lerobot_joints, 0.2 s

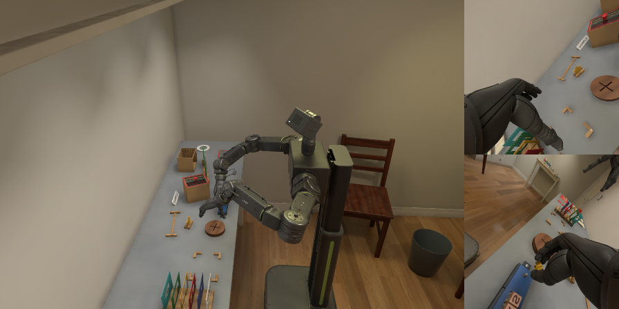R joints 72 36 -82 96 99 -58 -38, 482 -34 952, -3 1 -100, -1 100 1, 18, tips 13 24 105, 20 53 106, 5 55 106, -8 34 55, -18 33 49. L joints -48 105 60 121 83 -63 36, 481 291 1128, 0 0 -100, -98 20 0, 81, tips 13 10 103, 18 -89 104, 3 -90 105, -11 -90 102, -24 -88 86. Torso joints 762. Base. Camera 278 1374 2079, 9 -86 -50, -100 -9 -2
{"right_j1.pos": 71.9, "right_j2.pos": 36.1, "right_j3.pos": -82.2, "right_j4.pos": 95.8, "right_j5.pos": 98.8, "right_j6.pos": -58.0, "right_j7.pos": -38.3, "right_grip.pos": 22, "right_thumb_x.pos": 12.8, "right_thumb_y.pos": 23.7, "right_thumb_z.pos": 104.7, "right_index_x.pos": 19.9, "right_index_y.pos": 53.1, "right_index_z.pos": 105.8, "right_middle_x.pos": 5.5, "right_middle_y.pos": 54.7, "right_middle_z.pos": 105.6, "right_ring_x.pos": -7.9, "right_ring_y.pos": 33.5, "right_ring_z.pos": 54.5, "right_little_x.pos": -18.0, "right_little_y.pos": 33.0, "right_little_z.pos": 49.4, "left_j1.pos": -48.2, "left_j2.pos": 104.5, "left_j3.pos": 59.8, "left_j4.pos": 121.2, "left_j5.pos": 82.6, "left_j6.pos": -62.9, "left_j7.pos": 36.4, "left_grip.pos": 100, "left_thumb_x.pos": 12.7, "left_thumb_y.pos": 10.3, "left_thumb_z.pos": 103.3, "left_index_x.pos": 17.7, "left_index_y.pos": -89.0, "left_index_z.pos": 104.3, "left_middle_x.pos": 3.3, "left_middle_y.pos": -89.5, "left_middle_z.pos": 105.2, "left_ring_x.pos": -10.5, "left_ring_y.pos": -90.1, "left_ring_z.pos": 102.1, "left_little_x.pos": -23.7, "left_little_y.pos": -87.9, "left_little_z.pos": 85.7, "t1.pos": 762.1, "forward.pos": 0.0, "left.pos": 0.0, "turn_left.pos": 0.0}

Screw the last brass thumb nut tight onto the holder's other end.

{"right_j1.pos": 70.7, "right_j2.pos": 35.7, "right_j3.pos": -82.6, "right_j4.pos": 94.8, "right_j5.pos": 98.2, "right_j6.pos": -57.1, "right_j7.pos": -39.3, "right_grip.pos": 20, "right_thumb_x.pos": 12.9, "right_thumb_y.pos": 25.2, "right_thumb_z.pos": 103.9, "right_index_x.pos": 19.9, "right_index_y.pos": 53.2, "right_index_z.pos": 105.8, "right_middle_x.pos": 5.5, "right_middle_y.pos": 53.7, "right_middle_z.pos": 105.2, "right_ring_x.pos": -7.9, "right_ring_y.pos": 34.0, "right_ring_z.pos": 54.1, "right_little_x.pos": -17.8, "right_little_y.pos": 33.0, "right_little_z.pos": 49.0, "left_j1.pos": -48.2, "left_j2.pos": 104.6, "left_j3.pos": 59.8, "left_j4.pos": 121.2, "left_j5.pos": 82.6, "left_j6.pos": -62.9, "left_j7.pos": 36.4, "left_grip.pos": 100, "left_thumb_x.pos": 12.7, "left_thumb_y.pos": 10.3, "left_thumb_z.pos": 103.3, "left_index_x.pos": 17.7, "left_index_y.pos": -89.0, "left_index_z.pos": 104.3, "left_middle_x.pos": 3.3, "left_middle_y.pos": -89.5, "left_middle_z.pos": 105.2, "left_ring_x.pos": -10.5, "left_ring_y.pos": -90.1, "left_ring_z.pos": 102.1, "left_little_x.pos": -23.7, "left_little_y.pos": -87.9, "left_little_z.pos": 85.7, "t1.pos": 762.0, "forward.pos": 0.3, "left.pos": -0.2, "turn_left.pos": 0.0}
